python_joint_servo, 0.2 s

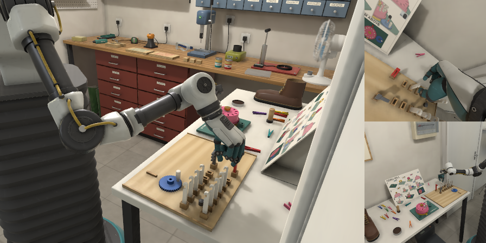R joints 6 37 100 5 -89 64, 427 -507 118, -1 0 -100, 48 -88 -1, 13, tips 15 27 124, 16 67 126, 6 43 74, -10 40 66, -21 39 60. Torso joints 459. Base. Camera -8 -953 535, 47 76 -45, 86 -51 5
arm.servo_j([0.106, 0.650, 1.746, 0.080, -1.549, 1.109])
arm.gripper.move(0.013)
arm.move_thumb(0.015, 0.027, 0.124)
arm.move_index(0.016, 0.067, 0.126)
arm.move_middle(0.006, 0.043, 0.074)
arm.move_ring(-0.010, 0.040, 0.066)
arm.move_little(-0.021, 0.039, 0.060)
torso.move(0.459)
base.move(0.000, 0.000, 0.000)

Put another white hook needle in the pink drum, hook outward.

arm.servo_j([0.098, 0.624, 1.717, 0.045, -1.513, 1.117])
arm.move_index(0.015, 0.067, 0.126)
arm.move_little(-0.021, 0.040, 0.060)
